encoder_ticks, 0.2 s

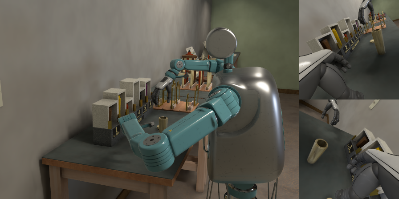R joints 123 79 -105 118 105 -58 -14, 458 -296 173, -1 -1 -100, 65 76 -1, 60, tips 15 10 124, 21 84 125, 4 85 125. L joints 66 56 -66 116 89 -39 2, 461 93 83, -12 -42 -90, -63 73 -26, 67, tips 15 -6 125, 21 -88 126, 4 -88 125. Torso joints 236. Base. Camera -9 1319 612, 31 -92 -25, -95 -32 1
3444,2952,850,3386,3240,1387,1888,60,15,10,124,21,84,125,4,85,125,2794,2682,1292,3366,3060,1605,2075,67,15,-6,125,21,-88,126,4,-88,125,236,0,0,2048

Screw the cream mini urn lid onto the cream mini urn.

3401,2935,851,3320,3327,1380,1692,60,16,9,124,21,85,125,4,85,125,2773,2659,1290,3398,2966,1650,2249,67,15,-6,125,21,-87,126,4,-88,125,236,0,0,2048
